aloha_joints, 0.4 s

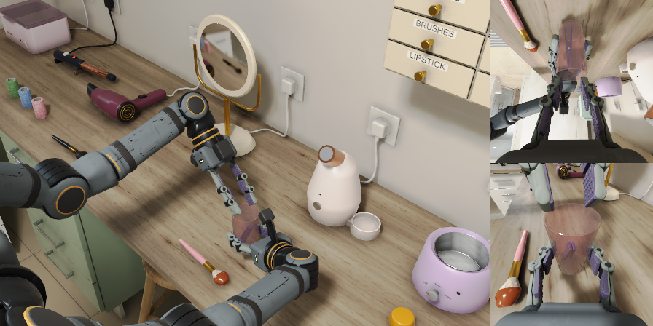R joints 38 -8 35 67 -64 81, 629 65 45, 24 90 -37, 97 -26 0, 56. L joints 45 2 54 45 -98 95, 627 75 136, 0 -69 -72, 100 -1 0, 34. Torso joints 726. Camera 40 -538 902, 55 57 -61, 71 -70 -1
[0.789, 0.030, 0.948, 0.791, -1.705, 1.667, 0.32, 0.655, -0.134, 0.619, 1.170, -1.125, 1.417, 0.53, 0.726]

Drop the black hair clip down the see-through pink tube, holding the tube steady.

[0.766, 0.126, 1.140, 0.719, -1.874, 1.453, 0.41, 0.656, -0.134, 0.614, 1.170, -1.122, 1.412, 0.46, 0.725]
